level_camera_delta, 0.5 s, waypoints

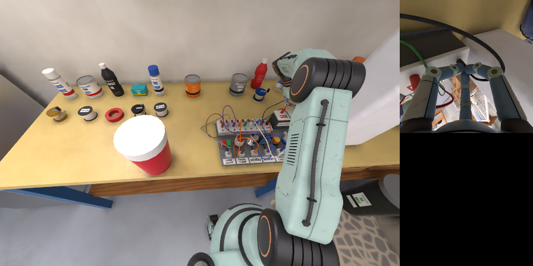R 527 493 520, 62 74 -28, 67 -68 -31, 3, tips 0 -14 145, 7 1 141, -7 1 141. Base. Head -5 55. Camera 639, 0 82 58, 100 0 0

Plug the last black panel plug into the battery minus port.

R498511500500500500500t500501499i485496491m515495490
